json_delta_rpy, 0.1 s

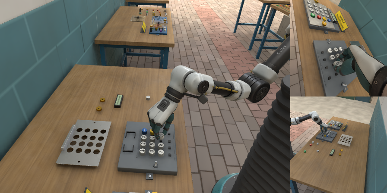R 615 -209 61, 0 0 -100, 97 26 0, 7, tips 15 31 124, 15 62 126, 7 45 63, -10 43 56, -22 42 51. Base. Camera 914 244 608, -37 -73 -58, -90 44 2

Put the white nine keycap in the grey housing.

{"arm": {"position": {"x": -0.4, "y": 0.0, "z": -5.4}, "rotation": {"roll": 0.0, "pitch": 0.0, "yaw": -1.5}, "grip": 0.00}}
